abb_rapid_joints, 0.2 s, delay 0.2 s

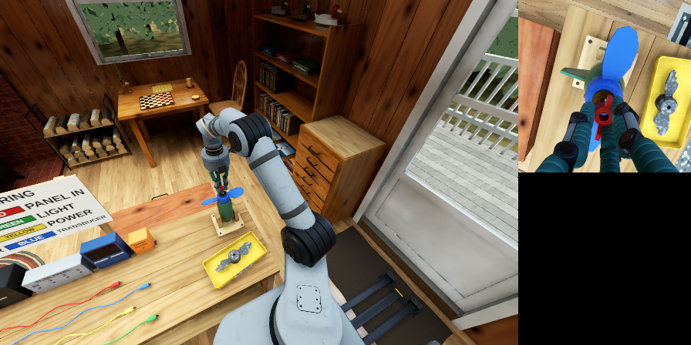R joints 33 -46 43 75 -20 72 -158, 624 19 271, 0 0 -100, -48 -88 0, 21. Torso joints 866. Camera 14 133 925, 65 -32 -69, -44 -90 0
MoveAbsJ [32.9,-46.3,43.5,75.0,-19.9,72.3,-158.2], vmax, fine, tool0;
g_MoveTo 20.6;
Set_torso [865.7];

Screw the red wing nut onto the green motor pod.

MoveAbsJ [33.6,-47.1,45.0,76.0,-18.9,69.2,-157.2], vmax, fine, tool0;
g_MoveTo 13.5;
